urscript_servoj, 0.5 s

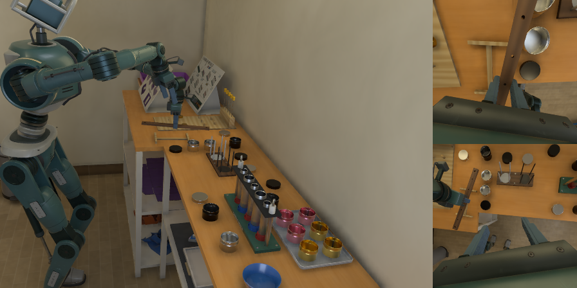R joints 113 20 -99 89 -81 73 -141, 523 -13 316, 30 17 -94, 51 -86 1, 70. L joints 83 37 -95 76 86 -80 36, 549 227 100, 0 1 -100, -6 -100 -1, 23. Torso joints 440. Base. Camera 574 -1559 830, 9 91 -41, 99 -6 9
servoj([1.9683, 0.3504, -1.7340, 1.5544, -1.4224, 1.2819, -2.4695]) # right
rq_move(93) # right
servoj([1.4447, 0.6387, -1.6493, 1.3201, 1.5015, -1.4023, 0.6343]) # left
rq_move(201) # left
set_torso([0.440])
set_base([0.000, 0.000, 0.0000])

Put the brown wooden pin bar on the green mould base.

servoj([1.5432, 0.5622, -1.5915, 1.2249, 1.5528, -1.5376, 0.2528]) # left
rq_move(255) # left
set_base([0.000, 0.000, -0.0002])
